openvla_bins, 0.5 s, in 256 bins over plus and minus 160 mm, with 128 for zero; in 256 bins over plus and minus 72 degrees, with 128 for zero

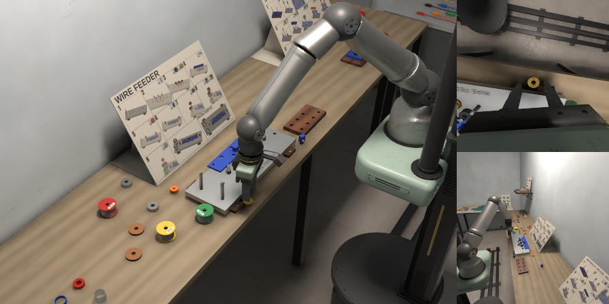R 60 112 1690, 1 78 63, -34 59 -73, 46. Base. Camera 1201, 0 -78 -63

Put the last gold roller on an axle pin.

128 149 144 128 128 128 107 128 128 128
